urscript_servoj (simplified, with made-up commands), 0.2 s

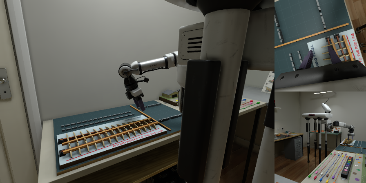R joints 57 108 -94 120 -85 98 -25, 654 -64 111, -3 -38 -92, -100 8 -1, 50. Torso joints 644. Base. Camera -5 346 388, 84 -49 -24, -51 -86 0
servoj([0.9995, 1.8924, -1.6355, 2.0892, -1.4887, 1.7142, -0.4306])
rq_move(138)
set_torso([0.644])
set_base([0.000, 0.000, 0.0000])

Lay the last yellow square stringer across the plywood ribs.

servoj([1.1161, 1.8556, -1.5929, 2.1654, -1.6322, 1.6348, -0.8472])
set_base([0.000, 0.000, 0.0001])
